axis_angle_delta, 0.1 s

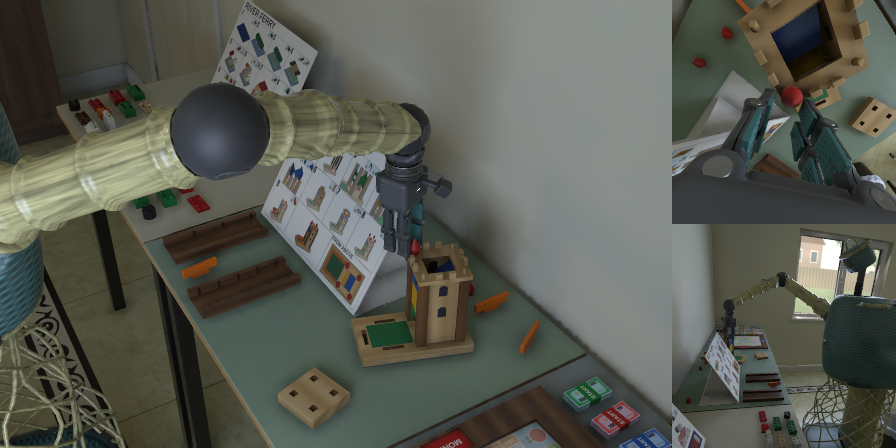R 806 -289 204, 2 -1 -100, -85 -53 -1, 31. Base. Camera 216 -1400 1140, 31 75 -58, 92 -39 -2

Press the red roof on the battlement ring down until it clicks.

position: -0.1 -0.1 0.6; rotation: 0.55 0.84 0.00 0.7
base: 0.0 0.0 0.0
